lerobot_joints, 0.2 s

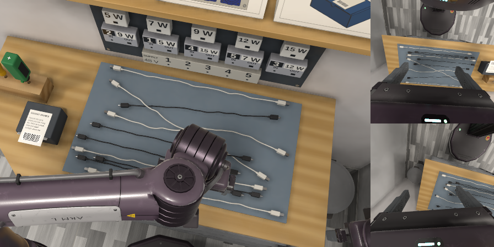R joints 32 139 -11 127 -80 47 95, 291 -414 396, 8 -1 -100, -32 95 -4, 110. L joints 166 6 -108 101 -58 72 -164, 302 -57 478, 0 0 -100, 0 100 0, 110. Torso joints 750. Base. Camera 149 -68 1202, 35 7 -93, 21 -98 0
{"right_j1.pos": 32.4, "right_j2.pos": 138.5, "right_j3.pos": -10.6, "right_j4.pos": 126.6, "right_j5.pos": -80.3, "right_j6.pos": 47.0, "right_j7.pos": 94.9, "right_grip.pos": 100, "left_j1.pos": 165.6, "left_j2.pos": 5.8, "left_j3.pos": -107.6, "left_j4.pos": 101.2, "left_j5.pos": -57.7, "left_j6.pos": 71.6, "left_j7.pos": -164.5, "left_grip.pos": 100, "t1.pos": 750.1, "forward.pos": 0.0, "left.pos": 0.0, "turn_left.pos": 0.0}

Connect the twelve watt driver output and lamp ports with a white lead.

{"right_j1.pos": 33.9, "right_j2.pos": 133.4, "right_j3.pos": -13.7, "right_j4.pos": 126.5, "right_j5.pos": -77.7, "right_j6.pos": 40.0, "right_j7.pos": 83.5, "right_grip.pos": 100, "left_j1.pos": 165.6, "left_j2.pos": 5.8, "left_j3.pos": -107.6, "left_j4.pos": 101.2, "left_j5.pos": -57.7, "left_j6.pos": 71.6, "left_j7.pos": -164.5, "left_grip.pos": 100, "t1.pos": 750.2, "forward.pos": 0.0, "left.pos": 0.2, "turn_left.pos": 0.0}
